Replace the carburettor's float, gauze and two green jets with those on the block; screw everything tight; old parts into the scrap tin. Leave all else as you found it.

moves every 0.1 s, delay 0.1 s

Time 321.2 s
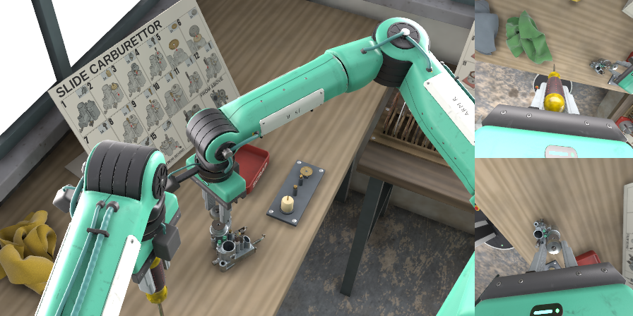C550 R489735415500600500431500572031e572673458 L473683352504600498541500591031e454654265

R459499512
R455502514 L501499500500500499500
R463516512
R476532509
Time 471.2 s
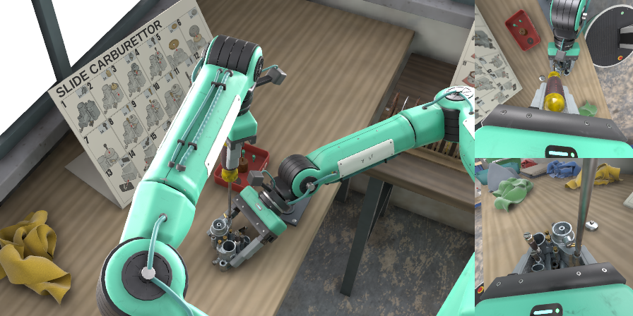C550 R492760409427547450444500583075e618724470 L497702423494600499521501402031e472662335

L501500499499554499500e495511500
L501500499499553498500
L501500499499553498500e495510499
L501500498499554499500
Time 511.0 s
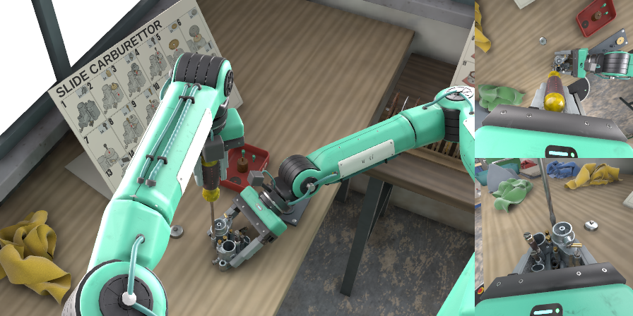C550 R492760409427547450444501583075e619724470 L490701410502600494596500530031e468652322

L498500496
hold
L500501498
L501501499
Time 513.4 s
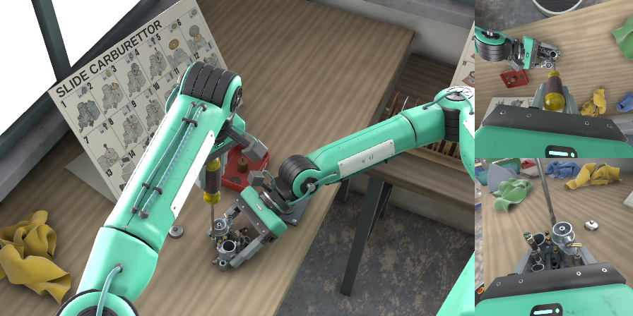C550 R492760409427547450444501583075e619724470 L489702411496600507412500453031e460668322

L501496498499527499500
L501494498499501500500
L500494498500475500500e504490501
L500496498500457500500e505488501
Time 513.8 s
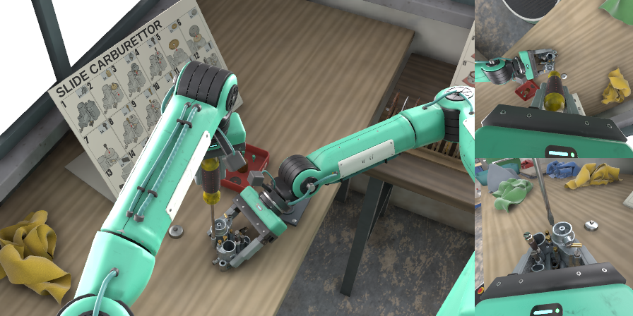C550 R492760409427547450444501583075e619724470 L490701411497600506409500459031e460668322

L499498498500449500500e505489502
L500499498500448501500
L500499498500447501500
L500498498501447500500e506490503
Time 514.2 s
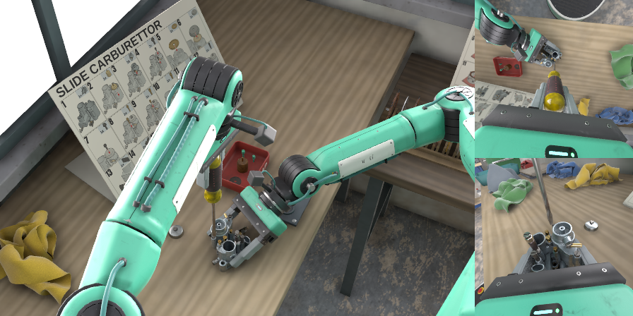C550 R492760409427547450444501583075e619724470 L489701410494600502463500407031e462664323

L500498498501448500500
L501498497500448500500
L501499498500448500500e506491503
L501500498500447500500
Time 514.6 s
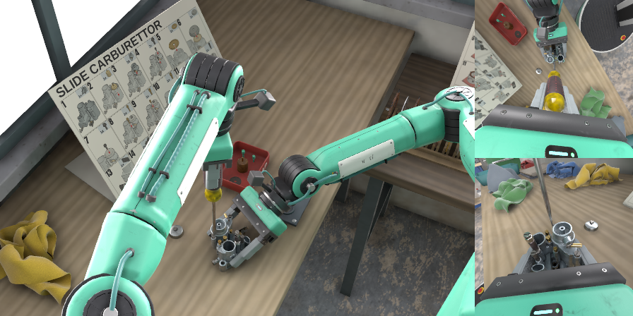C550 R492760409427546450444501583075e619724470 L489700410494600497540500408031e465659324

L501500497500447500500e505492502
L500500498501448500500
L501499498501448501500e504492500
L501500498500447500500
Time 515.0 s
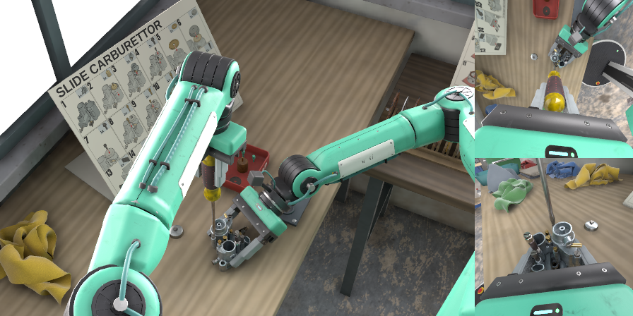C550 R492760409427547450444501583075e619724470 L490701410497600494593500464031e467656323

L501499499500447500500e504492499
L501500499501451500500
L501500498501470500500
L500500498500489500500
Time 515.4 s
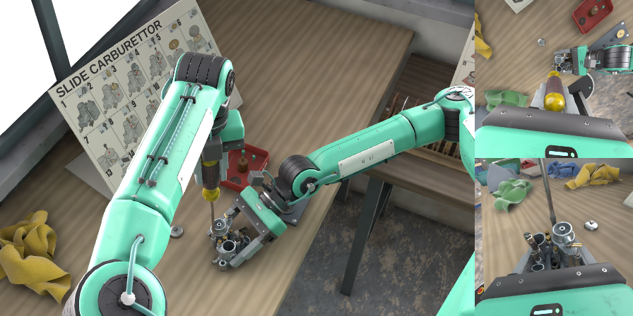C550 R492760409427547450444501583075e619724470 L490701410502600494596500528031e467653322

L499500498500498500500
L499500497
L498500496
hold
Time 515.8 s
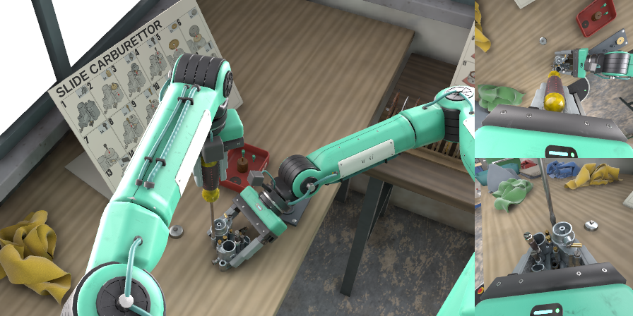C550 R492760409427547450444501583075e619724470 L490701409502600495595500530031e467653322

L500501498
L501501499
hold
hold
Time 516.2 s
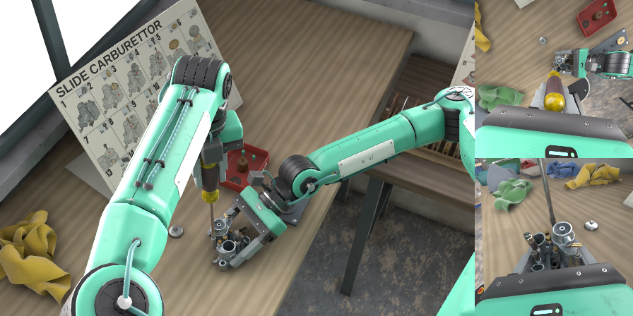C550 R492760409427547450444501583075e619724470 L490702410502600494596500530031e467653322

hold
L500500499500522500500e501503504
L500500499500545500500
L500500499500553500500e498511506
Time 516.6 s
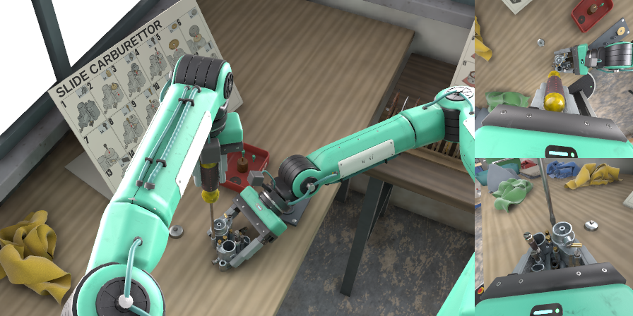C550 R492760409427546450444501583075e619724470 L490702410500600494600500498031e467654323

L500500499500554500500
L500500499500554500500e496511503
L500500499500554499500
L500500499500554499500e495511501
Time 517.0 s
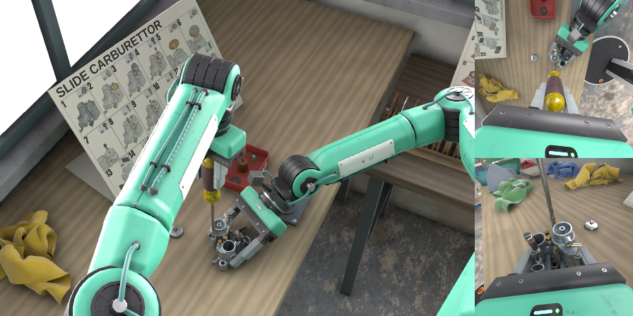C550 R492760409427546450444501583075e619724470 L489702410494600496568501426031e465659323

L501500499500554499500
L501500499499554499500e495511500
L501500499499554499500
L501500499499554499500
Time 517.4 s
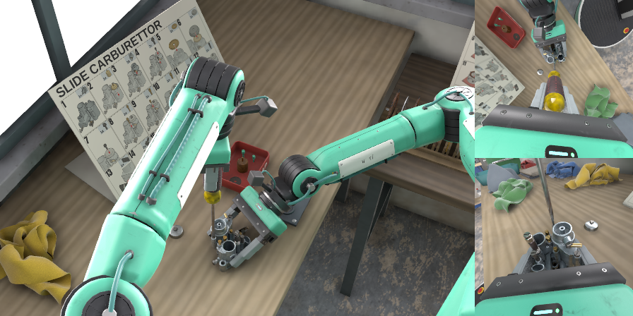C550 R492760409427546450444501583075e619724470 L489702410492600501493501400031e463662323

L501500499499554499500e494512499
L501500499499553499500
L502500498499553499500
L502500498499554499500e496512500
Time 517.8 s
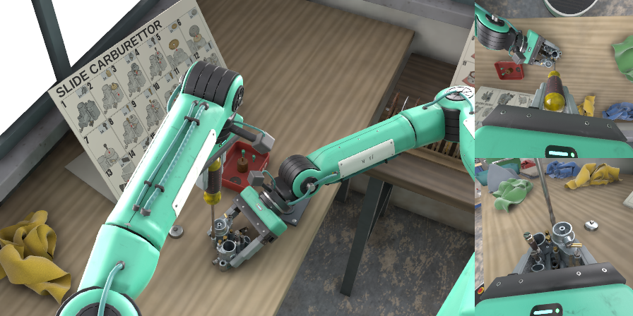C550 R492760409427547450444501583075e619724470 L489702411495600506423500436031e460667322

L501499498499550499500
L501496498499527499500
L500493498499500500500
L500494498500475500500
